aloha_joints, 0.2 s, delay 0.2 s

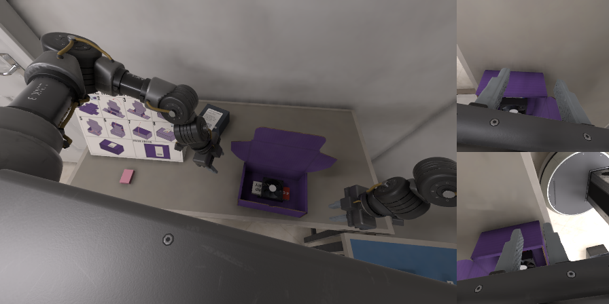R joints 73 59 -110 128 -53 -20 57, 332 -282 921, -1 26 -97, -100 -4 0, 30. L joints 80 31 -112 119 -52 -24 75, 416 131 933, 10 -28 -96, 99 -6 12, 63. Torso joints 871. Base. Camera 115 17 1550, 49 12 -86, 24 -97 0
[1.399, 0.544, -1.952, 2.077, -0.905, -0.418, 1.301, 0.58, 1.279, 1.025, -1.912, 2.230, -0.924, -0.343, 0.995, 0.27, 0.871, 0.000, 0.000, 0.000]

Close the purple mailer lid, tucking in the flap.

[1.415, 0.531, -1.894, 1.819, -0.854, -0.229, 1.208, 0.49, 1.278, 1.024, -1.913, 2.231, -0.923, -0.345, 0.996, 0.27, 0.872, 0.000, 0.000, 0.000]
